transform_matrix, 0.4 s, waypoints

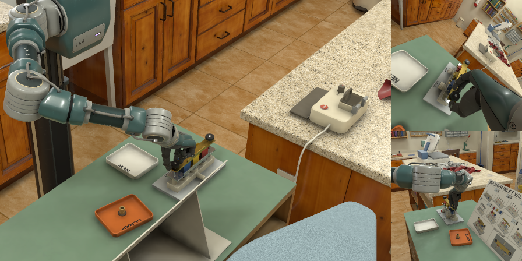R 535 -98 962, -1 0 -100, -2 100 0, 29, tips 16 25 124, 24 68 125, 7 69 126, -10 40 66, -21 39 59. Base. Camera 1312 -1154 2045, -45 67 -59, 81 59 5
matrix: -1.000 -0.024 -0.008 0.535 -0.024 1.000 -0.001 -0.098 0.008 -0.001 -1.000 0.962; gripper: 0.029; thumb: 0.016 0.025 0.124; index: 0.024 0.068 0.125; middle: 0.007 0.069 0.126; ring: -0.010 0.040 0.066; little: -0.021 0.039 0.059
base: 0.000 0.000 0.000

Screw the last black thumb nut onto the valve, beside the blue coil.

matrix: -0.550 -0.835 -0.004 0.538 -0.835 0.550 -0.001 -0.098 0.003 0.003 -1.000 0.960; gripper: 0.028; thumb: 0.015 0.025 0.124; index: 0.024 0.067 0.125; middle: 0.007 0.069 0.125; ring: -0.010 0.040 0.065
